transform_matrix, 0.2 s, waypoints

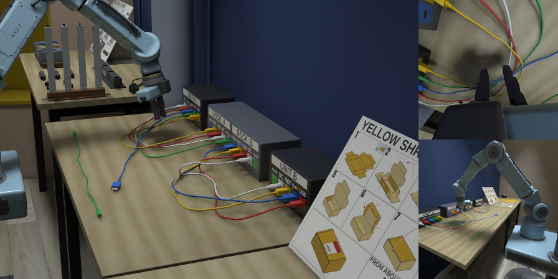R 598 85 94, 18 -18 -97, -71 -70 0, 24. Base. Camera 125 -1620 608, 32 89 -32, 94 -34 0
matrix: 0.678 -0.711 0.183 0.598 -0.687 -0.703 -0.184 0.085 0.260 -0.001 -0.966 0.094; gripper: 0.024
base: 0.000 0.000 0.000

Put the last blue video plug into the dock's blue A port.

matrix: 0.554 -0.819 0.151 0.569 -0.791 -0.574 -0.212 0.044 0.260 -0.002 -0.966 0.093; gripper: 0.027
